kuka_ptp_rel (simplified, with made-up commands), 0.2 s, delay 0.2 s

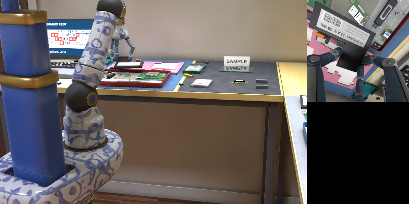R joints 8 30 43 73 -20 85 -74, 532 161 867, -1 0 -100, -28 96 0, 43, tips 0 -47 147, 13 14 143, -15 17 143. Torso joints 280. Base. Camera -1002 -907 1261, 82 48 -31, 50 -87 -3

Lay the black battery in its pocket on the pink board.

PTP_REL {A1 -6.30, A2 7.57, A3 -1.85, A4 -14.83, A5 -2.79, A6 5.84, A7 -1.94}
GRIP(28.4)
